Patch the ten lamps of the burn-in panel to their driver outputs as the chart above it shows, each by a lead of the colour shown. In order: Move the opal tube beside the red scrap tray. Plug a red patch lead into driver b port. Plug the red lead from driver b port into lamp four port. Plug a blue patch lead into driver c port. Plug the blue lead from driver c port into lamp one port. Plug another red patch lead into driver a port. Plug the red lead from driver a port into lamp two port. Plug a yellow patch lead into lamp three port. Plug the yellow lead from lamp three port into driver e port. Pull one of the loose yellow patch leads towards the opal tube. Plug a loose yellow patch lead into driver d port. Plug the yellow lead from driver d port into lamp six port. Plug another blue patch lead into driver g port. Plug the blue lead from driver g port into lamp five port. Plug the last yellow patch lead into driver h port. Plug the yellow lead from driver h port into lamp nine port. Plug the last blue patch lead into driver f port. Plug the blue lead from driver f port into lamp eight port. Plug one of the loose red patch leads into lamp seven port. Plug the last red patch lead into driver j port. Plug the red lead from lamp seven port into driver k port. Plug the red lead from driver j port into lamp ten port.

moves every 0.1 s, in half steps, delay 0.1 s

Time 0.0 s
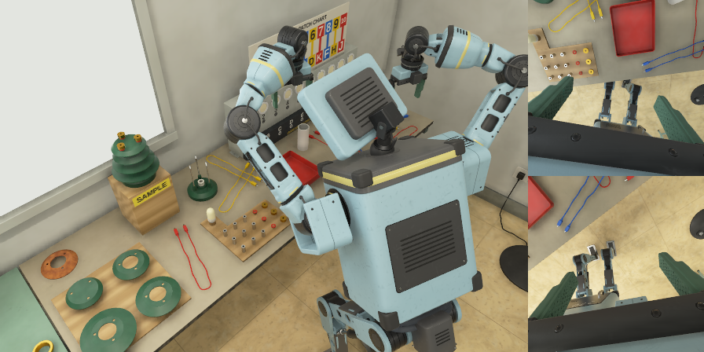C543 R615696552501600500592499539110e685655523 L516684537500600500592500539110e478666481

hold
R500494500 L500494500
R500482498e503488505 L500480498e503478494
R500464498502500500500e505472507 L503462496502500500500e504460491
R502452498e502462502 L503450496e507452493
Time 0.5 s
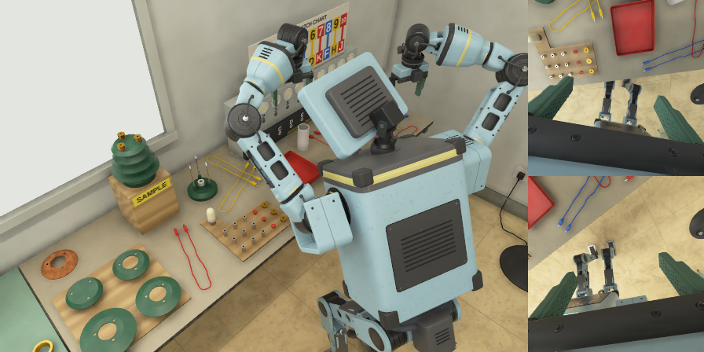C543 R614694552501600500592499539110e685654524 L516682537500600500592500539110e479664481

R500446498e498460498 L500446498e511454496
R500452500e498460498 L500452500e509456498
R500456500e498458498 L500456500e507458497
R500460500e501458496 L500460502e505460495
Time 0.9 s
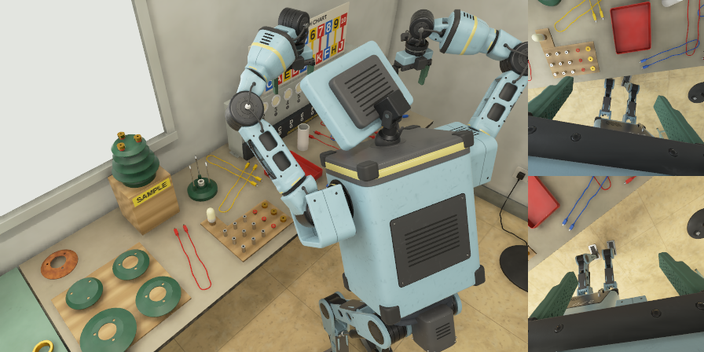C543 R615683551501600501592499539110e685645524 L516670536500600501592500539110e481654480

R500462500e500458498 L500462502e505460497
R500466502e500458500 L498470502e503462496
R499480504e500464502 L497482504e499470496
R497498504498500500500 L497498504498500500500
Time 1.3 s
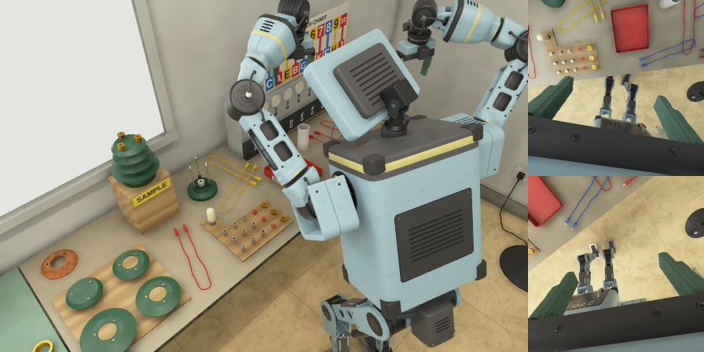C543 R615674552501600501592499539110e685636523 L516662536500600501592500539110e482645479

L499504504
hold
hold
hold
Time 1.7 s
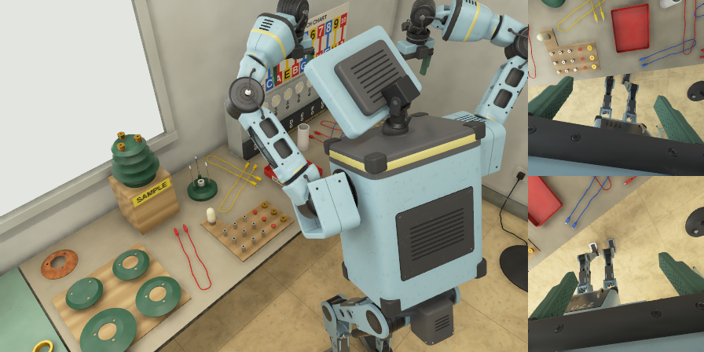C543 R614674552501600499592499539110e684634524 L516662537500600500592500539110e481644479

L500498498
L502500500
L504502501501500496500
L509502504503500494500
